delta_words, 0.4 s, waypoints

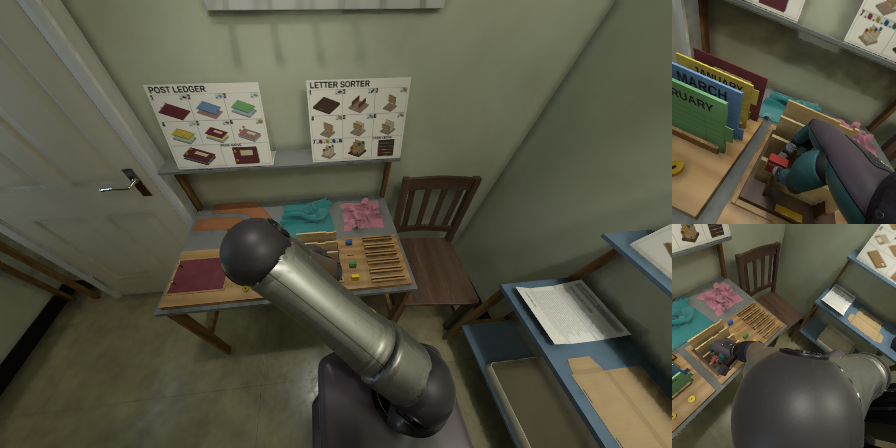R -114 745 463, -34 93 12, -10 -17 98, 2, tips 15 34 125, 16 58 126, 6 44 65, -10 42 58, -22 41 53. Base. Camera 867, 0 75 67, 100 0 0

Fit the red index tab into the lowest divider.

R down 2 near 1 tipleft 1 close 2t501503499i500498499m500500500r500500500l500500500
